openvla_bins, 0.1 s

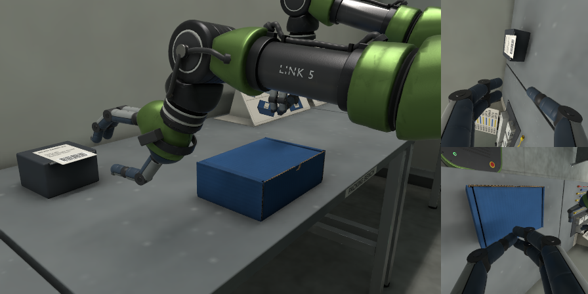R 131 -86 790, -36 92 -16, -53 -35 -78, 0, tips 0 -4 145, 12 6 146, -12 4 147. L -171 7 573, -81 25 53, 35 93 10, 40, tips 0 29 145, 12 -28 147, -12 -28 147. Base. Camera 317, 1 -95 -30

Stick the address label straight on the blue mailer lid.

127 128 128 128 128 127 1 128 128 128 128 128 128 128 128 128 127 129 128 128 128 128 80 128 128 128 128 128 128 128 128 128 144 139 121
